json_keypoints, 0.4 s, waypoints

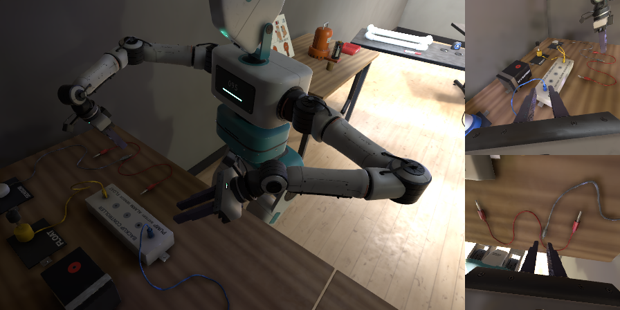R 465 -256 80, -42 -2 -91, 17 -98 -6, 22. L 481 231 178, 63 -53 -57, -64 -77 0, 32. Base. Camera 701 661 762, -51 -58 -63, -79 61 7
{"right": {"points": [516.4, -253.6, 188.6, 461.9, -235.0, 81.2, 469.0, -276.3, 78.7]}, "left": {"points": [405.5, 294.5, 246.4, 463.8, 210.8, 178.1, 497.6, 250.9, 177.9]}, "base": [0.0, 0.0, 0.000]}

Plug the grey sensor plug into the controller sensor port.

{"right": {"points": [534.8, -254.5, 121.1, 464.6, -239.1, 22.7, 468.1, -281.0, 22.7]}, "left": {"points": [405.5, 294.6, 246.3, 463.8, 210.8, 178.0, 497.6, 250.8, 177.8]}}
